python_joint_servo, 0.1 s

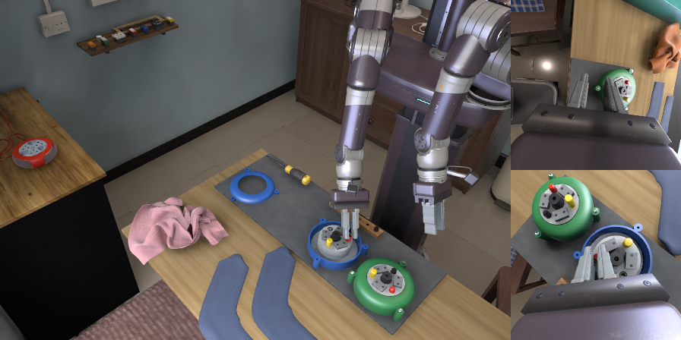R joints -33 48 71 45 150 22 14, 439 103 82, 38 46 -80, 77 -64 -1, 12. L joints -6 0 94 81 -106 30 22, 329 267 168, 26 45 -85, 96 -6 26, 29. Torso joints 871. Base. Camera 1125 474 976, -50 -55 -67, -74 67 0
right.servo_j([-0.569, 0.836, 1.245, 0.779, 2.621, 0.384, 0.243])
right.gripper.move(0.012)
left.servo_j([-0.112, 0.002, 1.644, 1.421, -1.859, 0.525, 0.389])
left.gripper.move(0.029)
torso.move(0.871)
base.move(0.000, 0.000, 0.000)

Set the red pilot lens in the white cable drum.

right.servo_j([-0.572, 0.848, 1.244, 0.770, 2.628, 0.385, 0.239])
right.gripper.move(0.007)
